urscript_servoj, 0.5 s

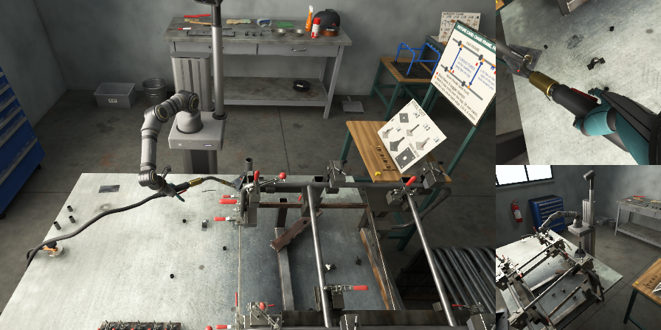R joints 26 71 35 56 -17 88 -19, 465 -19 143, -88 2 -48, 43 49 -76, 11, tips 16 52 93, 21 119 82, 6 33 74. Torso joints 571. Base. Camera 1512 309 1198, -76 1 -66, -1 100 3
servoj([0.4564, 1.2440, 0.6093, 0.9784, -0.2957, 1.5390, -0.3237])
rq_move(219)
set_thumb([0.016, 0.052, 0.093])
set_index([0.021, 0.119, 0.082])
set_middle([0.006, 0.033, 0.074])
set_torso([0.571])
set_base([0.000, 0.000, 0.0000])

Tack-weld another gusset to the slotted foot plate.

servoj([0.4150, 1.2025, 0.6585, 1.1577, -0.2866, 1.4126, -0.1460])
rq_move(255)
set_thumb([0.012, 0.063, 0.086])
set_middle([0.007, 0.029, 0.064])
set_base([0.000, 0.000, 0.0003])
